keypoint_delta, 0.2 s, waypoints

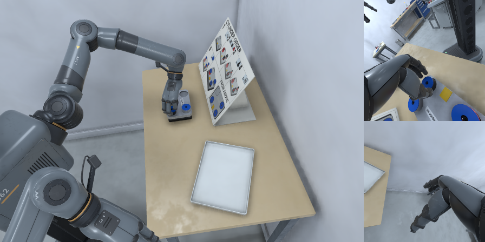R -166 606 160, 0 100 0, 89 0 -45, 96, tips 17 -13 122, 29 106 123, 6 107 125, -18 107 121. L -125 848 759, 0 100 0, 29 0 96, 40, tips 17 -18 124, 26 -75 125, 6 -75 125, -13 -40 67. Base. Camera 915, -7 78 62, 100 9 0

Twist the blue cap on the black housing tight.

R499500500 L500499501497500487505500512t500494500i500508500m500508500r500500500 B500500500
